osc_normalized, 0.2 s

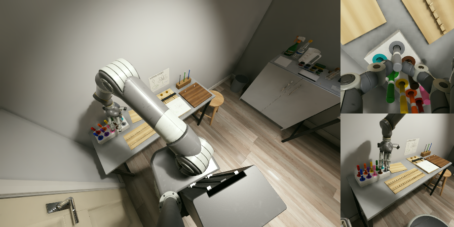R 585 326 895, -1 1 -100, -90 43 2, 10, tips 0 -18 174, 30 102 174, 0 16 177, -30 95 176. Base. Camera 2 129 1702, 48 -21 -85, -40 -92 0

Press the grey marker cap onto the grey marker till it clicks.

[-0.003, 0.006, 0.029, 0.000, 0.000, 0.000, 0.91, 0.000, -0.101, 0.038, 0.000, -0.019, 0.013, 0.000, 0.157, 0.069, 0.000, 0.000, 0.000, 0.000, 0.000, 0.000]
